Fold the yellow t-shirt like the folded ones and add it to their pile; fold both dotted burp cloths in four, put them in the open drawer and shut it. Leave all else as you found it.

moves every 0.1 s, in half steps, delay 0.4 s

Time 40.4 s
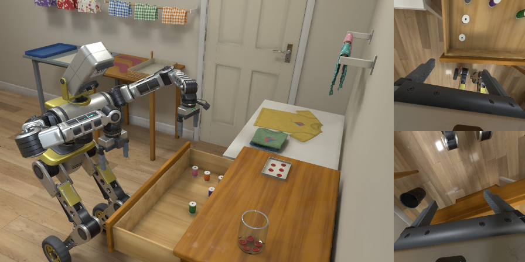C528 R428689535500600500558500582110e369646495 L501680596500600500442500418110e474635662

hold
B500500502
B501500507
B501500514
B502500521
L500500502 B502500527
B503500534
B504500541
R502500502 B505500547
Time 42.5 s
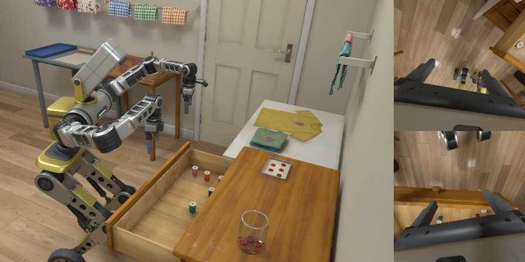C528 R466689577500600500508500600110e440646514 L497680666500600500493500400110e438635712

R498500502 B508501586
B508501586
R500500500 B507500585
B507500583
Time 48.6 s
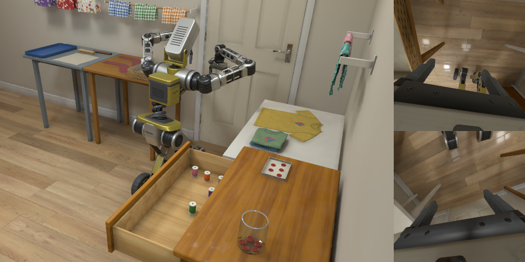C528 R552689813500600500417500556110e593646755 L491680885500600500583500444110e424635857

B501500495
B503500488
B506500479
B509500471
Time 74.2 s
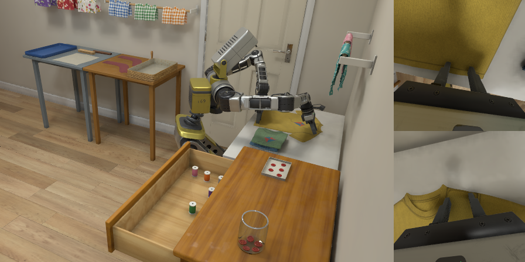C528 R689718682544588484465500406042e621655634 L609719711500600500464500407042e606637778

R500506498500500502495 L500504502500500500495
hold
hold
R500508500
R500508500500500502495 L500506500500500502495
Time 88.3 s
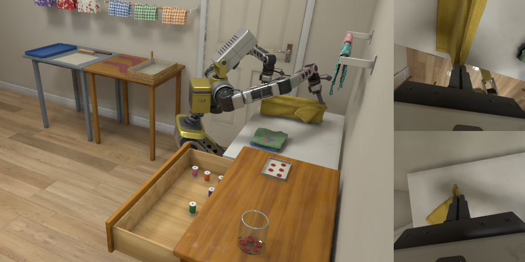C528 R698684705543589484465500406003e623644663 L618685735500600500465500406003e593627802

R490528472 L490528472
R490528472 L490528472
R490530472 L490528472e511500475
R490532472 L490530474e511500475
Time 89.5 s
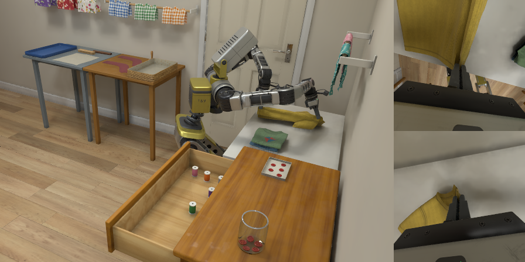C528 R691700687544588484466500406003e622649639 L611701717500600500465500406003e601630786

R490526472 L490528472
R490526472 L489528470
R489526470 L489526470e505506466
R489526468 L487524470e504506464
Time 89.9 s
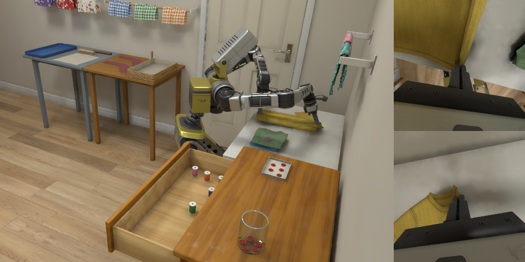C528 R689707680544588484466500406003e620651633 L608708710500600500465500406003e604632779

R489524468 L487522470e505508466
R490520472 L490520472e505510468
R490516475 L490516475e502508473
R494512483 L494512481
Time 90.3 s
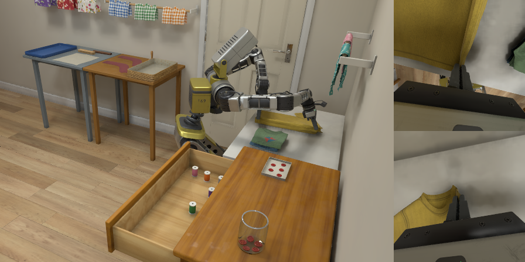C528 R686712675544589484466500406003e618653627 L606713705500600500465500406003e605634772

R495508487 L495508487
R498506492 L498504492
hold
L500502500
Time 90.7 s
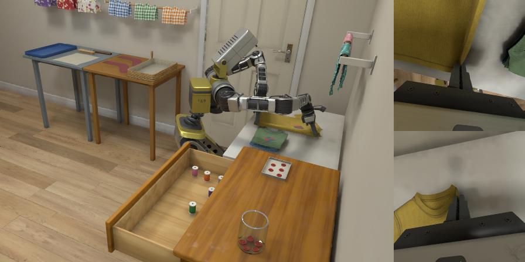C528 R684716669544588484465500406003e615655622 L604717699500600500465500406003e606636766

hold
R500500498500500500516 L500500500500500500516
R496500493498502500500 L496498493
R495496485498502498511 L493496485498500500516
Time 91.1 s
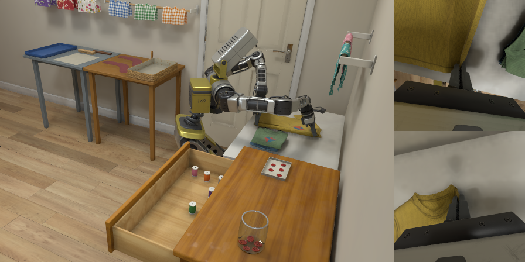C528 R684717668544588484466500406003e615655622 L604718698500600500465500406003e606636765

R490492474 L490492474
R486486466500500500504 L489488468500500500504
R490472475 L490472475
R498456490 L495456489
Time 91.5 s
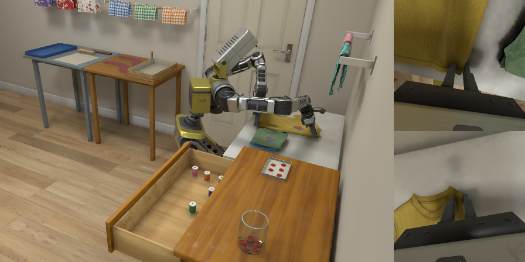C528 R683716666544588483465499406031e614655621 L603718696500600500465500406031e606636764

R500450500 L500450500
R500454502500500500503 L500454502500500500503
R504456509 L504458509
R506460517e506476517 L508462517
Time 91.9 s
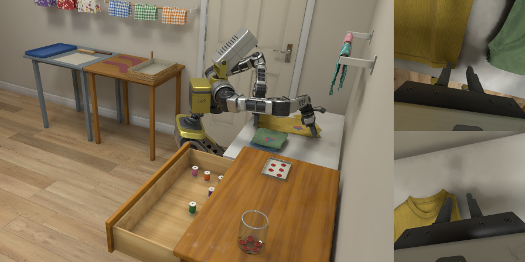C528 R681711661544588483465499406035e611653616 L601712692500600500465500406035e604635760

R508464527 L510464526
R511468532500500500503 L513466532500502500503e492482537
R515470542 L517470541e491482543
R517472548 L518474545500500500500
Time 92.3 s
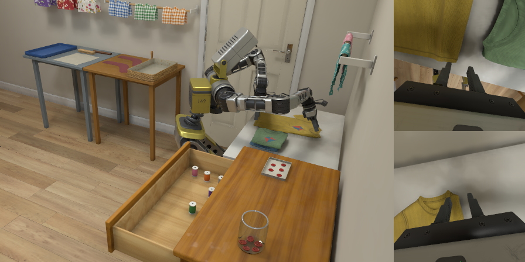C528 R682701663544588483465500406038e611649618 L602703693500600500465500406038e603631764

R517476548 L519478547
R516484544 L515482542
R512490534 L514488534
R508494525 L510494525
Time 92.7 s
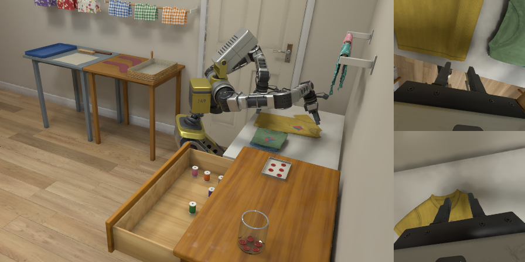C528 R685694673544588483465500406041e615645625 L606695703500600499465499406041e602628773

R505496513 L505498513
hold
L500500500
hold
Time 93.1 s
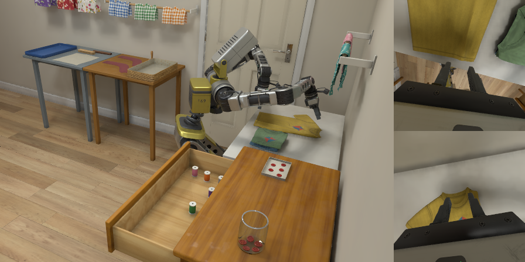C528 R688692679544588483465499406041e618644632 L608693709500600499465499406041e601628780

R501502504 L501500504
R504506520 L506504517
R510512537 L510512535
R515522556 L516522552500498500500
R518530564 L518532562
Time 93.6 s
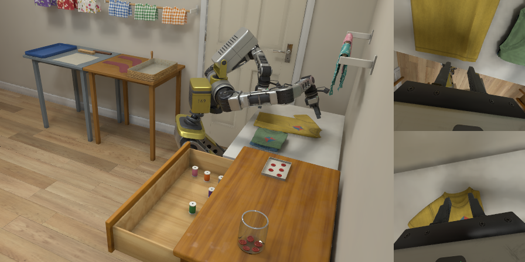C528 R688692680544588483465500406041e618644633 L608693710500600500465500406041e601628781

R518540564 L517540560
R516546556 L516544554e495518542
R514552544502498500500 L514550544
R512554534 L512554536
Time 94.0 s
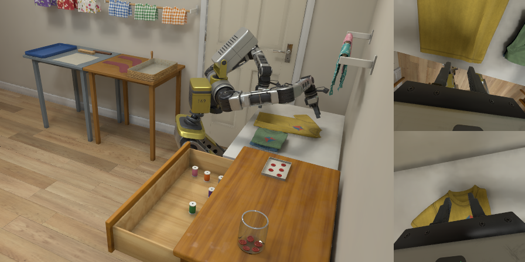C528 R691696690544588483465499406041e622646643 L611697720500600500465500406041e600631790

R510554526 L510554525
R507552521 L506552517
R505542511 L505542511
R501532506 L502530508
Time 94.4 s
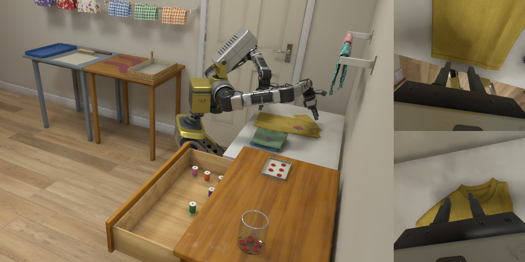C528 R693705699544588484465500406041e625652652 L614706729500600500465500406041e600636798

R500516502 L501516504
hold
hold
hold
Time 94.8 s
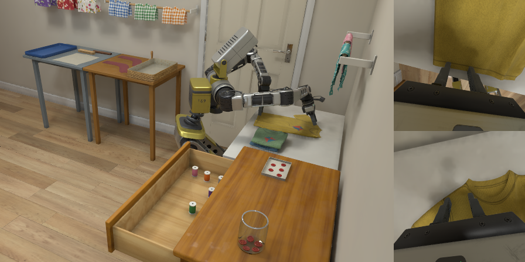C528 R695716703544588484465500406041e626657656 L615717732500600500465500406041e601640800

L500500500
hold
R500502500 L500502500
R500504500 L500506500
R500506500 L500506500
R500506500 L500506500
R500504500 L498506500
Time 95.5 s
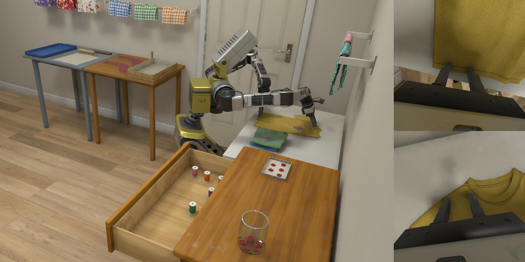C528 R695717703544588484466500406041e627657656 L615718732500600500465500406041e602641800

R500504500
R500504500 L500504500
R500504500
R500506500
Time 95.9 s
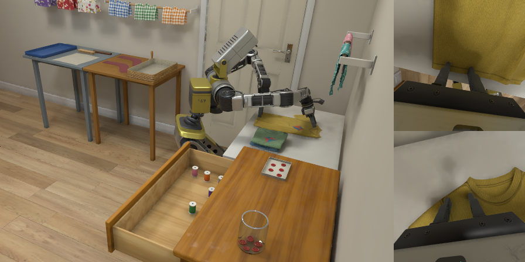C528 R695718703544588484466500406041e627658656 L615719732500600500465500406041e602641800

hold
hold
L500506500
R500508500
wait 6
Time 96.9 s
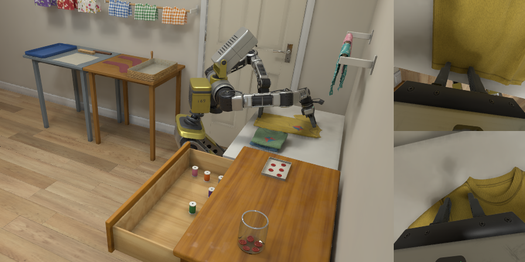C528 R695718703544588484465500406041e627658656 L615719732500600500465500406041e602642800

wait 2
R500506500500500500497 L500506500500498502497
R500508498 L500506498
R499508496500500502497 L499504496500500500497
L499506496
R499508494500500502497 L499506496500500500497
L497506497
R499508494498500500496 L497506497500500500496
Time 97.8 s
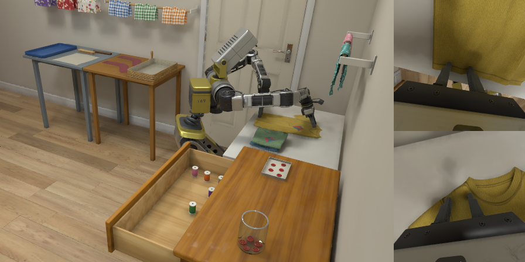C528 R695718703545588484466500406035e627658656 L615719732500600500466500406035e602642799

R499508494 L497504497
R501506494500500502497 L499504496500500502497
R500508492 L499506496
R499508494500500500496 L499506496500500500496
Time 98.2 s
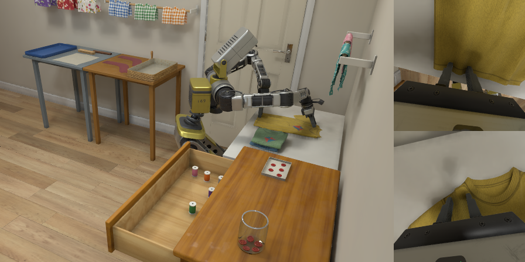C528 R694718703545588484466500406028e627658655 L615719731500600500466500406028e602641799

R499506494 L497504495
R499508494498500502497 L497504497500500500497
R499508494 L499506496
R499508494500500502496 L499506496500500502496
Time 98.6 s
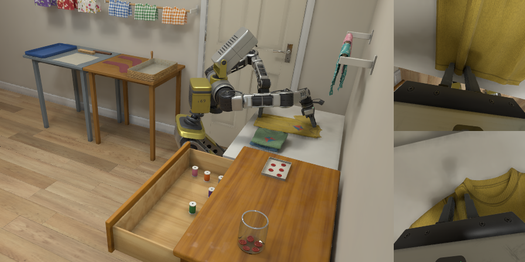C528 R694718702545588484466501406021e626658654 L615719731500600500466500406021e603641798

hold
R499508494500500500497 L499506496498500500496
R499508494 L499506494
R499508494498502502497 L497506495500500500497
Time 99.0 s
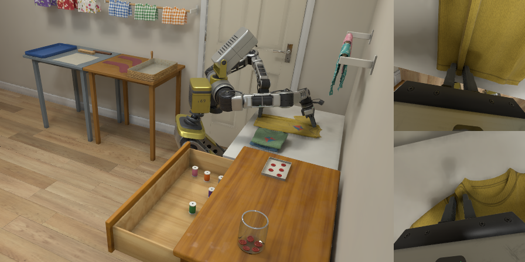C528 R694718701545588484466500406014e626658653 L615719730500600501466501406014e603641797

R498508492498502502500
R499508494498500500497 L499506496500500502497
R498508492
L497504497
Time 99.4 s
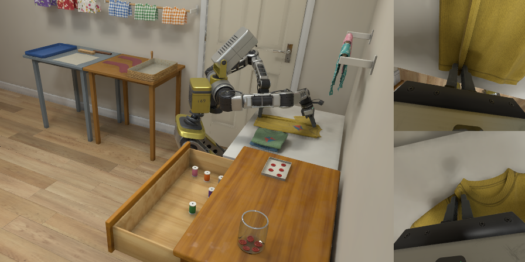C528 R694718701545588484466501406006e626657653 L614719729500600500466500406005e603641797

R501508494 L497506497
R501510494 L499506496
hold
hold
